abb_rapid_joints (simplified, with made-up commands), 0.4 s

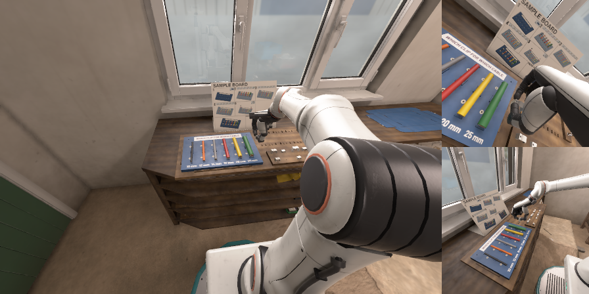R joints 18 -2 109 5 46 -41, 597 -114 99, -2 0 -100, 100 1 -2, 1, tips 24 51 154, 26 82 156, 9 64 89, -14 61 80, -31 59 72. Torso joints 284. Base. Head -7 42. Camera 24 146 578, 74 -9 -67, -12 -99 0
MoveAbsJ [18.4,-1.9,109.5,5.1,45.6,-40.7], v10, fine, tool0;
g_MoveTo 1.0;
Set_thumb [24.5,50.5,153.9];
Set_index [26.1,82.1,155.9];
Set_middle [9.1,63.7,88.7];
Set_ring [-14.3,61.0,79.7];
Set_little [-30.9,59.1,72.5];
Set_torso [284.2];
Set_base [0.0,0.0,0.0];
Set_head [-7.0,42.0];

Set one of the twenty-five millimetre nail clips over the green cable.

MoveAbsJ [10.3,2.8,105.9,0.4,41.5,-28.4], v200, fine, tool0;
g_MoveTo 0.4;
Set_thumb [25.6,54.9,151.5];
Set_index [26.8,77.2,153.5];
Set_middle [9.1,63.7,88.6];
Set_ring [-14.5,61.5,79.3];
Set_little [-30.3,58.9,73.0];
Set_base [0.2,0.1,0.0];
Set_head [-7.0,41.9];
